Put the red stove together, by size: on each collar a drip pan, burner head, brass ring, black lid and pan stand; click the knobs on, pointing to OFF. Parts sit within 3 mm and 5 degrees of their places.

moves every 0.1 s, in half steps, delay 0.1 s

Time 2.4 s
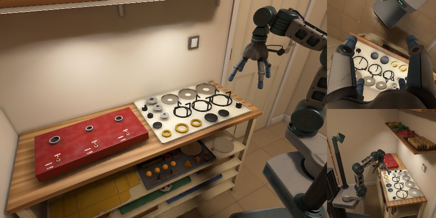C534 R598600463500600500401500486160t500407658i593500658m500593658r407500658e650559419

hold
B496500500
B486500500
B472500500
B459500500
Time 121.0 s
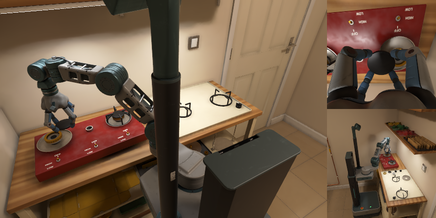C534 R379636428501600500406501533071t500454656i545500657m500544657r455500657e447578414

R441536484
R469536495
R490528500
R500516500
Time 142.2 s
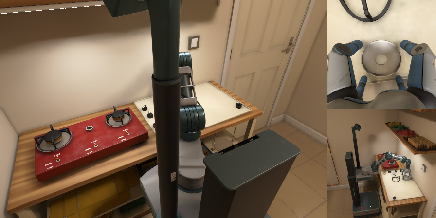C534 R505668536500600500413500550135t500423658i577500658m500577658r423500657e516583467

Rt500516500i476500500m500476500r524500500
Rt500496499i505500499m500505499r494500499
Ri506500499m500507499r493500499
Rt500507500i491500500m500491500r510500500
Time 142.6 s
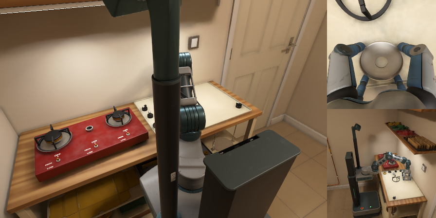C534 R505671536500600500413500550119t500430658i569500658m500568658r431500658e516583468

R500500500t500530498i458500495m500458495r543500495
Rt500547491i434500481m500433480r567500480
Rt500550488i429500474m500429473r572500473
Ri429500474m500429473r571500473
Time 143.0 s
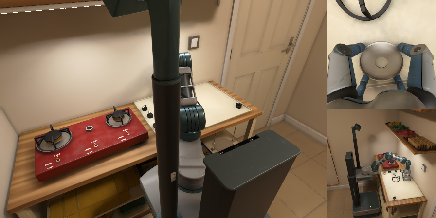C534 R505671536500600500413500550115t500433657i568500658m500567658r433500658e516583468

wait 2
R498476497e507492492
R490450490
R466436471
R436438448
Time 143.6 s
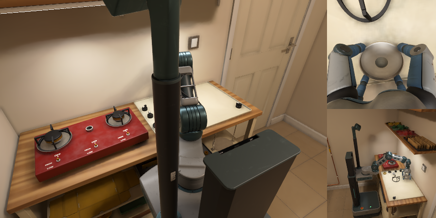C534 R505666535500600500414500550115t500433657i567500658m500567658r433500658e516581466

R416442430
R413446423
R411452419
R405454419
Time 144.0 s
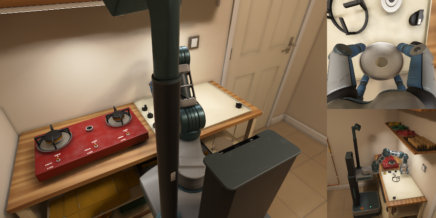C534 R489654522500600500414500550115t500433657i567500658m500567658r433500658e511572455

R405458419
R404460417
R404462417
R404464417
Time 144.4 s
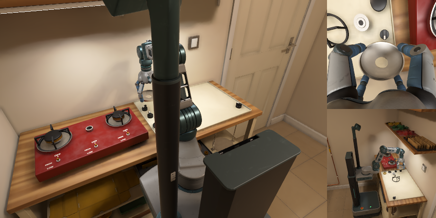C534 R470645505500600500414500550115t500433657i567500658m500567658r433500658e504566442

R404468417
R404470417
R404472417
R404474417
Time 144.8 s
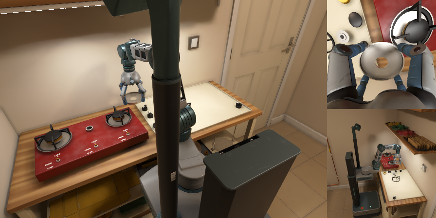C534 R449638487500600500414500550115t500433657i567500658m500567658r433500658e496563433

R403478415
R401482414
R401488414
R403494415
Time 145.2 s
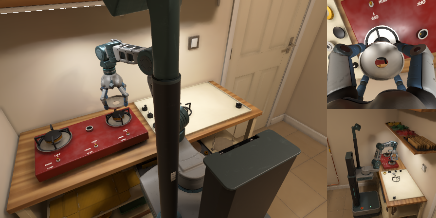C534 R429634469500600500414500550115t500433657i567500658m500567658r433500658e487563426

R401504416
R405518419
R421538429
R438554446500498503500e457516492
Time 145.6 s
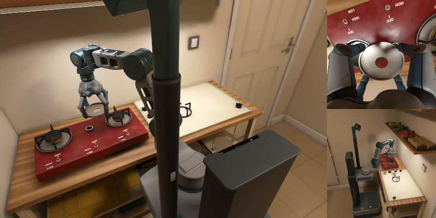C534 R408634451501600500414501550115t500433657i567500658m500567658r433500658e473565421

R465564469e473514500
R486566488e485510503
R499554498e492506506
R501536502e495506506
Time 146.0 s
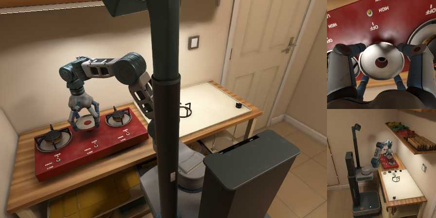C534 R399647443500600500413500550115t500433657i567500658m500567658r433500658e466568420

R501518502e498502504
Re500500503
hold
Ri430501474r570501473
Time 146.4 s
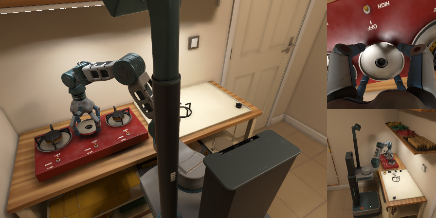C534 R399652443500600500413500550115t500433657i567500658m500567658r433500658e466569421

Ri430501474r570501473
Ri430501474r570501473
Ri430501474r570501473
Ri430501474r570501473
Ri430501474r570501473
Ri430502474r570502473
Ri430502474r570502473
Ri430502474r570502473
R498500501i430502474r570502473
R498502504i430502474r570502473
R500506503i430502474r570502473
R500510500i430502474r570502473
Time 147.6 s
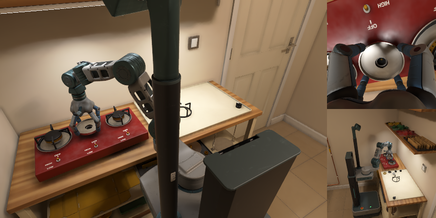C534 R399652444500600500413500550115t500433657i568500658m500567658r433500658e465569421

R500512500i430502474r570502473
R500512500i430502474r570502473
R500512500i430502474r570502473
R502510499i430502474r570502473
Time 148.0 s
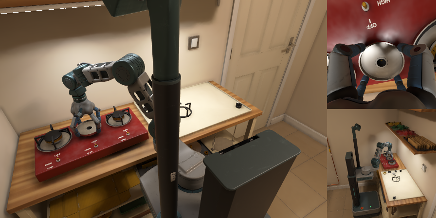C534 R399655444500600500413500550115t500433657i568500658m500567658r433500658e465569421

R500510500i430502474r570502473
R500510500i430502474r570502473
Ri430502474r570502473
R500500500i430502474r570502473
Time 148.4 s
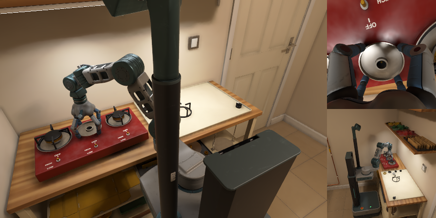C534 R399657444500600500413500550115t500433657i568500658m500567658r433500658e464570421

Ri430502474r570502473
Ri430502474r570502473
Ri430502474r570502473
Ri430502474r570502473
Ri430502474r570502473
Rt500546490i432502477m501432476r568502476
Rt500523498i464501495m500464495r536501495
Rt500499500i501500500m500501500r499500500
Rt500498500i502500500m500502500r498500500
Rt500496500i504500500m500504500r496500500
Rt500490500i509500500m500510500r491500500
Rt500490500i510500500m500510500r490500500
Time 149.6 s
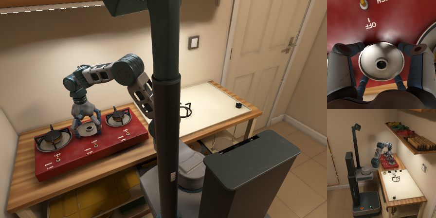C534 R399657444500600500413500550122t500429657i571500658m500570658r430500658e464570421

Rt500495501i505500500m500505500r494500500
hold
hold
R500496500m500501500
R500480500t500510501i485500502m500486502r515500502
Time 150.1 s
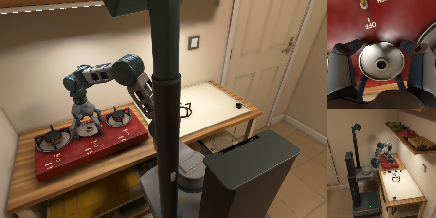C534 R399657444500600500413500550137t500421658i578500658m500578658r422500658e464570421

R503462500t500503500i496500500m500497500r504500500
R511444504t500510499i491500499m500491499r510500499
R522434509t500509499i493500499m500494499r508500499
R543436518t500510499i491500499m500492499r510500499
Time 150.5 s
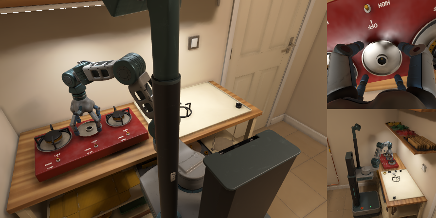C534 R400650444499600500413500550124t500428658i570500658m500571659r429500658e467568421

R563446525t500512500i489500500m500490500r511500500
R579460533t500512500i489500500m500490500r512500500
R587472537t500512500i488500500m500489500r512500500
R591484539t500512500i488500500m500489500r512500500
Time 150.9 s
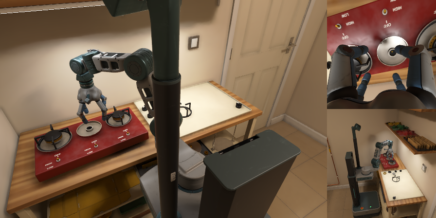C534 R412638449499600500413499550098t500443658i558500658m500560658r442500658e478564421

R594492540t500512500i488500500m500488500r512500500
R594500540500500497500t500505500i495500500m500488500r505500500
R594504540t500504500i494500500m500494500r506500500
R594508540i497500499m500496499r503500499
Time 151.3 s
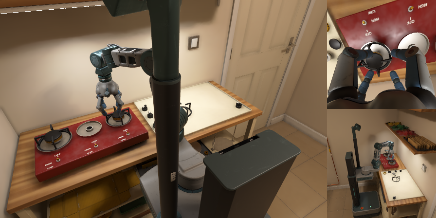C534 R429636457499600500413499549074t500456658i546500658m500549658r454500658e493561421

R594512540t500516496i476500493m500478493r523500493
R594516540t500501499i497500499m500497499r502500499
R593518538t500497501i502500501m500502501r497500501
R591520539
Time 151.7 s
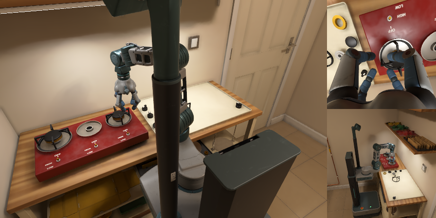C534 R451639466500600500413500549048t500466655i532500655m500533655r468500655e506560420

R591522539t500497501
R591526539
R590528538
R586530536
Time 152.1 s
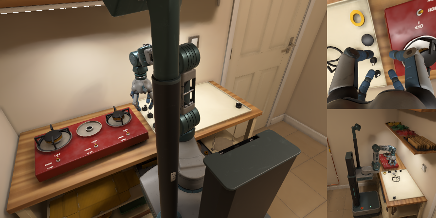C534 R470643474500600500413500549064t500458658i541500657m500541658r459500657e515560420

R579532533
R569532529
R558530524
R546528518
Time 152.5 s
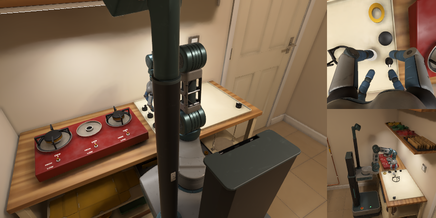C534 R487650481500600500413500549064t500458658i541500657m500541658r459500657e521560422

R536528515
R523524511
R514518505
R504510502
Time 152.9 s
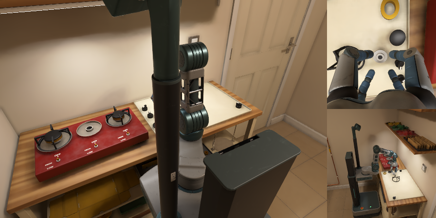C534 R495656485500600500413500550064t500458658i541500657m500541658r459500657e522560425

hold
R500500500
hold
hold
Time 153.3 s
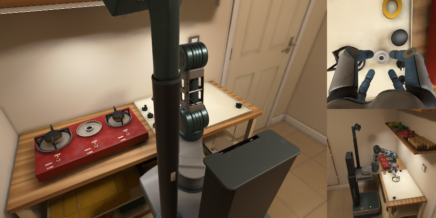C534 R496657485500600500413500550064t500458658i541500657m500541658r459500657e522560426

R500518500
R500538500
R498544501
R498540501i499500500m500499500
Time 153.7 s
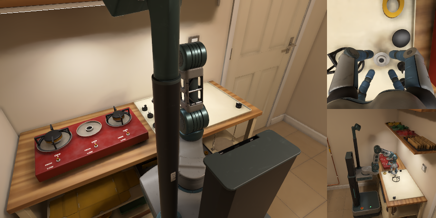C534 R496662485500600500413500550064t500458658i541500657m500541658r459500657e522561427

R500532500t500509497i486500496m500486496r514500496
R502522499t500503500i498500500m500497500r503500500
R500510500t500513496i481500494m500481494r519500494
Rt500498502i505500502m500504502r496500502
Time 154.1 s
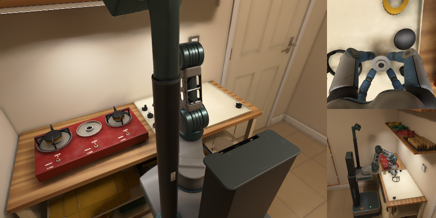C534 R496668485500600500413500550052t500463656i535500656m500535656r465500656e520561431

Rm500506502r494500502
Rt500504500i493500499m500493499r506500499
R500502500t500523490i465500483m500466483r534500484
Rt500537479i447500463m500447463r553500464
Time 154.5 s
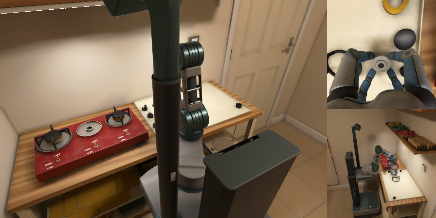C534 R495668485500600500413500550048t500465657i533500657m500533657r466500657e520561431

Rt500539476i446500457m500446457r555500457
Rt500537477
hold
Rr553500458
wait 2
R499474498
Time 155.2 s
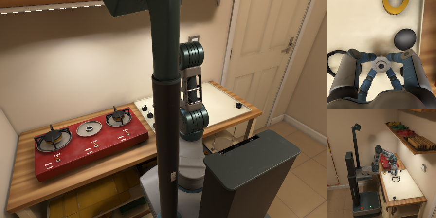C534 R495669485500600500413500550044t500468655i531500656m500531656r468500656e520562431

R495450496
R474430489
R449424478
R423426467e491496472
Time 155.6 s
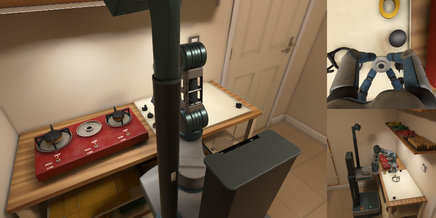C534 R492658483500600500413500550044t500468655i531500656m500531656r468500656e521561426

R409434461
R400444459
R396452457
R394458454
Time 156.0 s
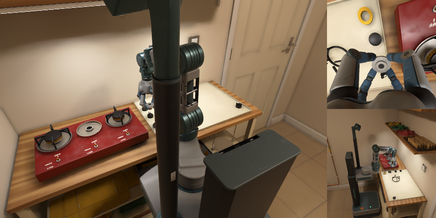C534 R473644475500600501413500550044t500468655i531500656m500531656r468500656e517560421

R394462454
R391468454
R388472453
R388478453
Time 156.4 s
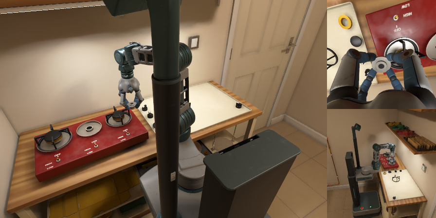C534 R450637466500600500413500550044t500468655i531500656m500531656r468500656e507560420

R388482453t500536478m500447456r553500457
R390490452
R390496452
R388506453
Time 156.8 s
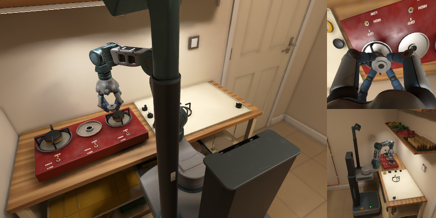C534 R427633455501600500413501550044t500468655i531500656m500531656r468500656e492561421

R392516455
R406532460
R423542467
R446550478
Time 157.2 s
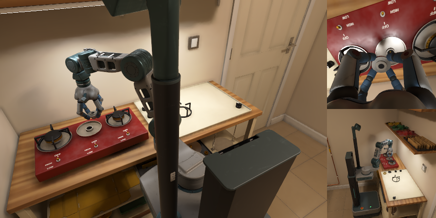C534 R406638446501600500413501550044t500468655i531500656m500531656r468500656e474565420

R465552486
R484542495
R496530498
R500516500
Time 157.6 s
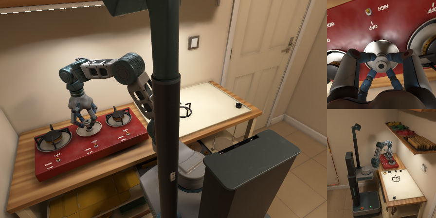C534 R399648444501600500413500550044t500468655i531500656m500531656r468500656e465568420

hold
hold
hold
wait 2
Rt500536479
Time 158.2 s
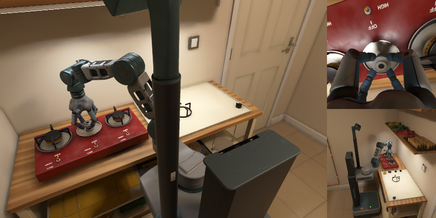C534 R399649444500600500413500550044t500468655i531500656m500531656r468500656e465568420

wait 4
R500502500
R500506500
R502510499
R502512499
R500512500
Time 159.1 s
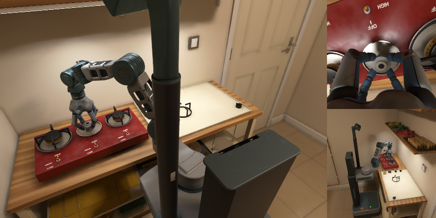C534 R399651443500600500413500550044t500468655i531500656m500531656r468500656e465568420

R500512500
R500498500
hold
hold
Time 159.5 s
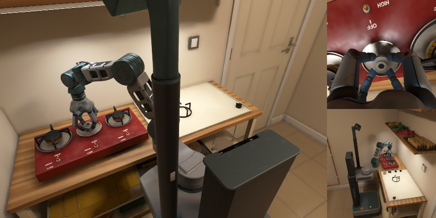C534 R399651444500600500413500550044t500468655i531500656m500531656r468500656e465569420

hold
R500500500
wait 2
R500504500
R500510500
R502512499
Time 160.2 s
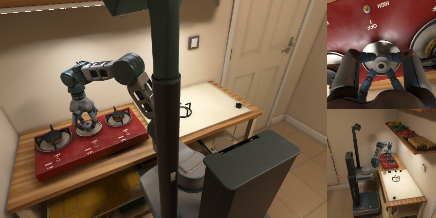C534 R399651444500600500413500550044t500468655i531500656m500531656r468500656e465569420

R502512499
R500512500t500535480i447501457m500446456
R500512500
hold
